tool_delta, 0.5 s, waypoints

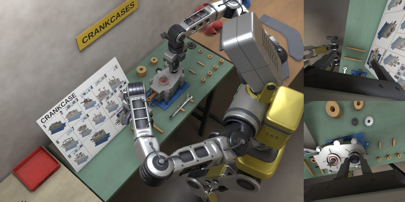R 99 1131 955, 0 100 0, 65 0 76, 31. L -58 1090 635, 0 100 0, -75 0 66, 110. Base. Camera 1282, 0 83 56, 100 0 0

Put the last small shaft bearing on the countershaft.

R500500515500500500491 B500500500
